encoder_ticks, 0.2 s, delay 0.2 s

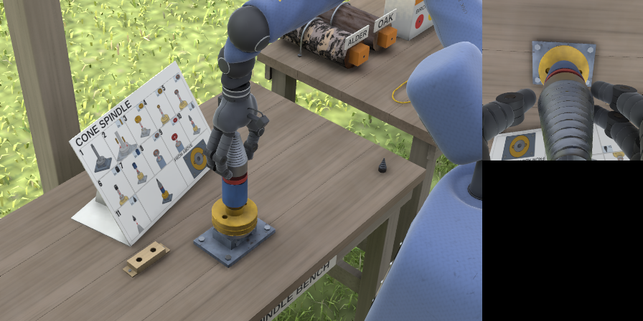R joints 127 29 -117 118 -68 24 87, 654 -97 244, 0 1 -100, 1 100 1, 60, tips 0 -42 176, 15 41 178, -15 40 178. Torso joints 571. Base. Camera -255 856 1297, 53 -57 -62, -73 -69 1
3491,2382,715,3395,1276,2322,3034,60,0,-42,176,15,41,178,-15,40,178,571,0,0,2048

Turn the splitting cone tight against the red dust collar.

3514,2370,682,3391,1311,2339,2568,60,0,-42,176,15,41,178,-15,41,178,570,0,0,2048
